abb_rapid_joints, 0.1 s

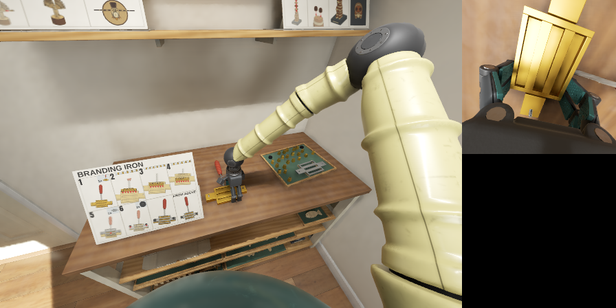R joints 123 8 38 114 -66 -39 -32, 615 30 14, 0 0 -100, 94 35 0, 90. Torso joints 655. Base. Camera 135 7 663, 77 6 -64, 7 -100 0
MoveAbsJ [123.1,7.7,37.9,113.5,-66.0,-38.5,-32.3], vmax, fine, tool0;
g_MoveTo 89.9;
Set_torso [654.6];
Set_base [0.0,0.0,0.0];

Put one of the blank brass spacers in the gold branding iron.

MoveAbsJ [123.4,9.3,36.7,113.8,-66.3,-38.5,-33.5], vmax, fine, tool0;
g_MoveTo 75.9;
